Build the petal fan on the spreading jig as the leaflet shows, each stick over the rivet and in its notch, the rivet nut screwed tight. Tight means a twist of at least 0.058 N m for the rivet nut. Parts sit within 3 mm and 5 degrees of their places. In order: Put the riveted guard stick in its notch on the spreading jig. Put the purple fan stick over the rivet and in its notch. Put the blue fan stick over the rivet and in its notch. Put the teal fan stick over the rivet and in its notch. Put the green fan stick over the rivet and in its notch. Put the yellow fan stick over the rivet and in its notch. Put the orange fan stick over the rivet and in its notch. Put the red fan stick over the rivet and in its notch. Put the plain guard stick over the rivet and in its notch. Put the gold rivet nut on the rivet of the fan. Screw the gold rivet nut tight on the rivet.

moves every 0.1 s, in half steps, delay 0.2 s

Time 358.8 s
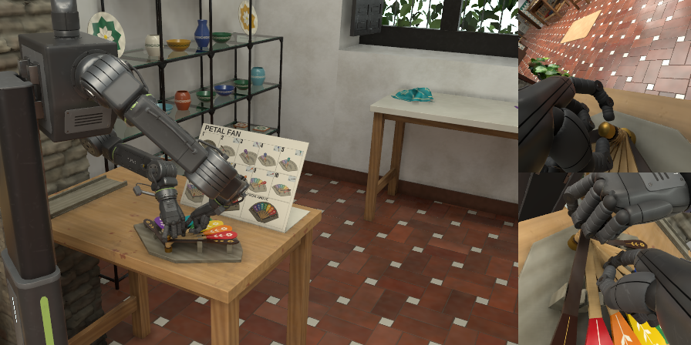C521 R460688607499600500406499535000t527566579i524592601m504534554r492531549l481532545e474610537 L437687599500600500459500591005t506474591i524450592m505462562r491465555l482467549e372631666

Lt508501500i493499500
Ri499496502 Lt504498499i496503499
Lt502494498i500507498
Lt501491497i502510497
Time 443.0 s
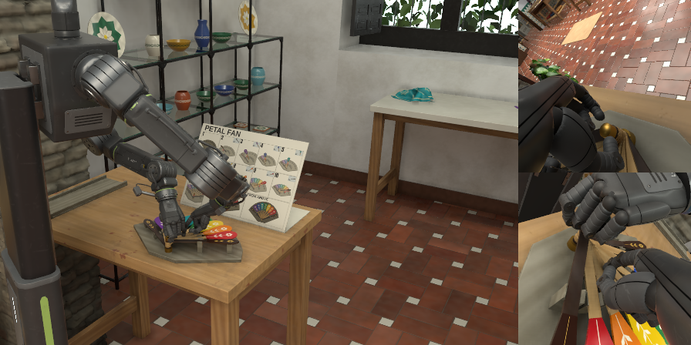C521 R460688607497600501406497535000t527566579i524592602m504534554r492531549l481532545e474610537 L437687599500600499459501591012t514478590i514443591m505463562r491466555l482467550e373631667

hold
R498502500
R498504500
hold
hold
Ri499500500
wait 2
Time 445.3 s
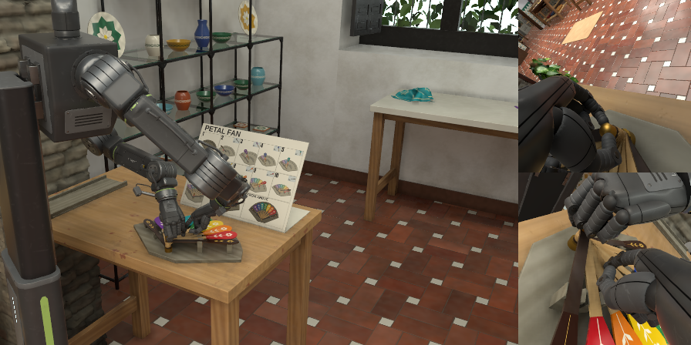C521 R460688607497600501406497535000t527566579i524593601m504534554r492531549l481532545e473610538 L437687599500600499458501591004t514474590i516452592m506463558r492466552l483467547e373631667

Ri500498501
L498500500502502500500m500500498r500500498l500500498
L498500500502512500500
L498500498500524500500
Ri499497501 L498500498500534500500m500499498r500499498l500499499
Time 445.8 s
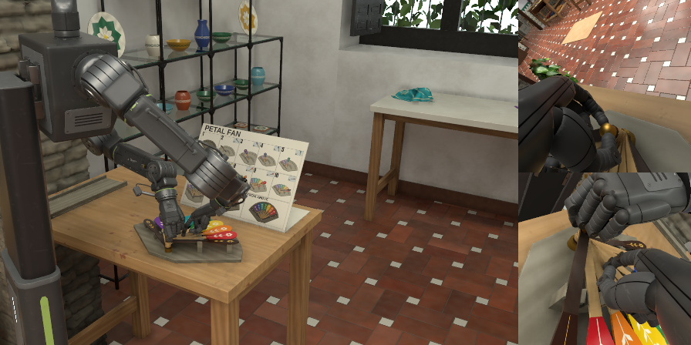C521 R460688607497600501407497535000t527566579i524593602m504534554r492531549l481532545e473610538 L437687599500600499459501591004t514474590i515452592m506463555r492466550l482467544e373631667

L498500500500538500500
L498500500500540500500
L498500500500540500500
L498500498500540500500
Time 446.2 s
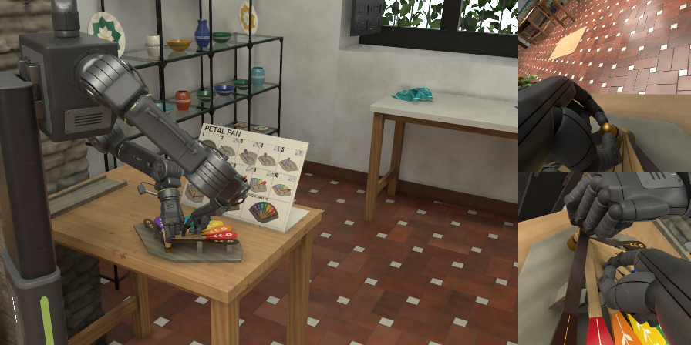C521 R460688607497600501406497535000t527566579i524592602m504534554r492531549l481532545e473610538 L437687599500600499475500597004t514474590i515452592m506462553r492465548l482466543e377629668

L498500500500540500500
L498500500500540500500
L498500500500540500500
L498500500500532500500
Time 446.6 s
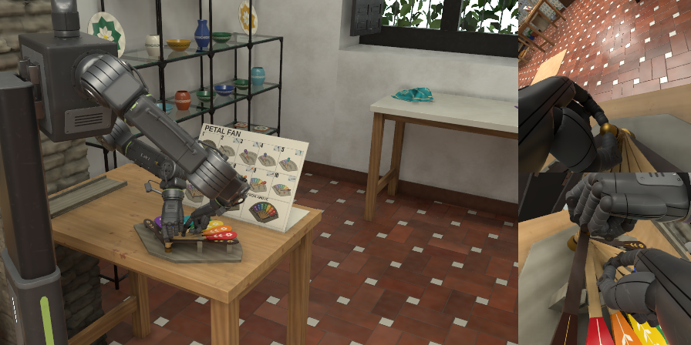C521 R460688607497600501406497535000t527566579i524592602m504534554r492531549l481532545e473610538 L437687598500600500497500600004t515474591i515452592m506462553r492465548l482466543e383627668

L498500500500524500500
L498500500500518500500
Ri500497500 L498500500500514500500
L498500500500514500500
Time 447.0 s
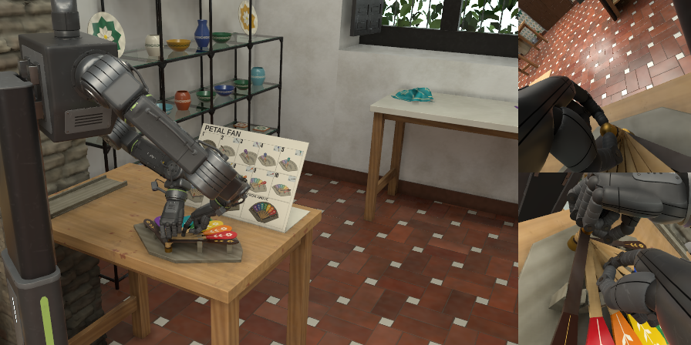C521 R460688607497600501406497535000t527566579i524593602m504534554r492531549l481532545e473610538 L437687598500600499514501599004t515474591i515452592m506462553r492465548l482466543e387625666

R498498500500500500500i500497501 L498500500500498500500
R498498500i500498501
hold
Ri500497501
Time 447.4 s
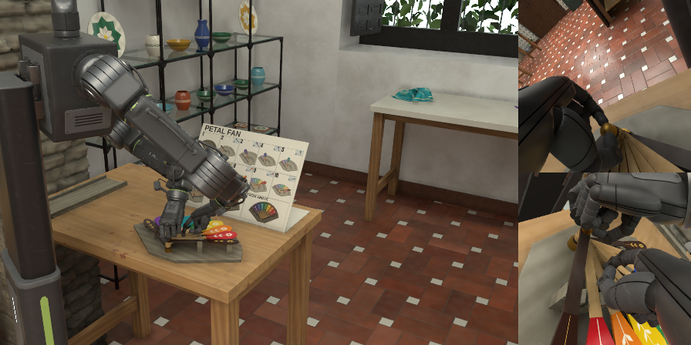C521 R460688607497600501407497535000t527566579i524592602m504534554r492531549l481532545e473610538 L437687598500600499519501598004t515474591i515452592m506462553r492465548l482466543e389625666

hold
hold
hold
Ri500499501
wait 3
Ri500499500
hold
Ri500499500
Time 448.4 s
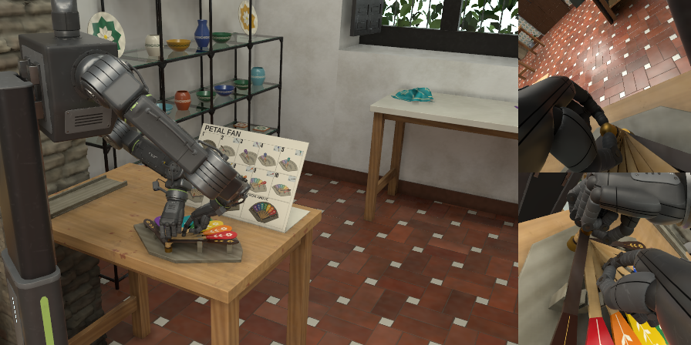C521 R460688607496600501407496535000t527566579i524591602m504534554r492531549l481532545e473610538 L437687598500600499516501599004t515474591i515452592m506462553r492465548l482466543e388625666

Ri500500501
Ri500500501
Ri499500500
Ri500498500
Lt500489495i502511494
Ri500501499 Lt501500500i500501500
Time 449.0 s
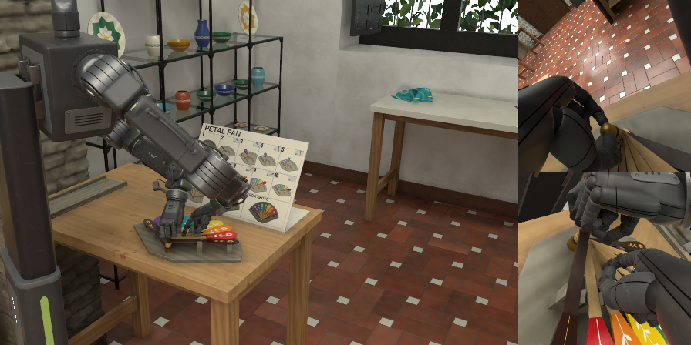C521 R460688607496600501407496535000t527566579i524592603m504534554r492531549l481532545e473610538 L437687598500600499516501599004t515474591i515452592m506462553r492465548l482466543e388625666

Lt500501500i499499500
Lt500502500i498498500
Lt499502500i499498500
Ri500499501 Lt500503500i500497500
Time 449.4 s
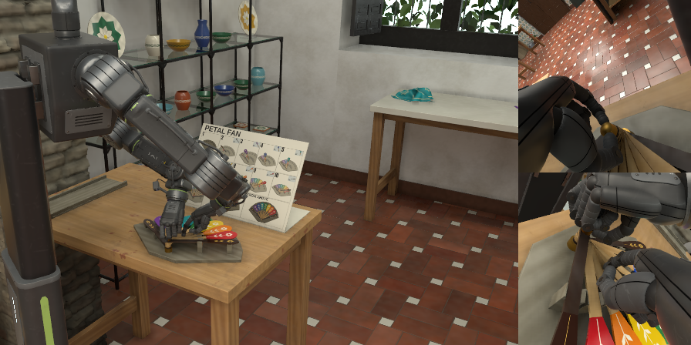C521 R460688607496600501406496535000t527566579i524592602m504534554r492531549l481532545e473610538 L437687598500600499516501599006t515475591i516451592m506462553r492465548l482466543e388625666

Lt499506500i499493499m500501503r500500502l500501503
Lt499503499m500501506r500501503
Lt500499500m500501506l500501505
Lm500500505r500500505
